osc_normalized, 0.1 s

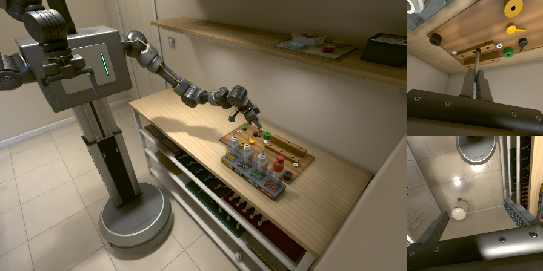R 367 -103 512, 1 0 -100, 0 100 0, 110. L 631 568 217, 34 48 -81, -78 63 5, 7. Base. Camera 1101 -193 819, -60 51 -61, 66 75 -2

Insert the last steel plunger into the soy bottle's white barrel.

[0.000, 0.000, 0.000, 0.000, 0.000, 0.000, -1.00, 0.000, 0.000, 0.000, 0.000, 0.000, 0.000, 1.00, 0.000, 0.000, 0.000]
